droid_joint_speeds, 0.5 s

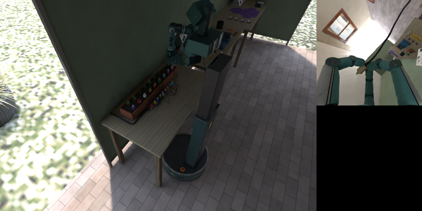R joints 31 51 134 -127 -89 -115, 165 -320 1500, -48 -84 -26, 87 -42 -25, 5, tips 0 -20 139, 3 2 135, -8 5 134. Torso joints 832. Base. Camera -375 1015 2154, 40 -55 -73, -81 -58 -1

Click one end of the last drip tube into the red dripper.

[0.00, 0.00, -0.01, 0.00, 0.00, 0.01, 0.90, 0.000, 0.000, 0.000, 0.000, 0.000, 0.000, 0.000, 0.000, 0.000, 0.000, 0.000, 0.000, 0.002]
